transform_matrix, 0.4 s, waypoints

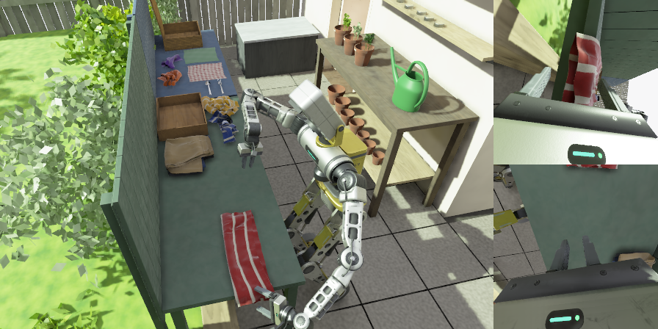R 355 -174 975, 18 0 -98, 98 0 18, 26. L 522 385 779, 50 -82 -27, -5 -34 94, 90. Base. Camera 778 1028 2112, -25 -71 -66, -94 35 -3
right matrix: 0.004 0.984 0.180 0.355 1.000 -0.004 0.000 -0.174 0.001 0.180 -0.984 0.975; gripper: 0.026
left matrix: 0.867 -0.053 0.496 0.522 0.450 -0.344 -0.824 0.385 0.214 0.937 -0.274 0.779; gripper: 0.090
base: 0.000 0.000 0.000

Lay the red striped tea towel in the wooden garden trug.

left matrix: 0.866 -0.054 0.497 0.531 0.451 -0.344 -0.824 0.359 0.215 0.937 -0.274 0.781
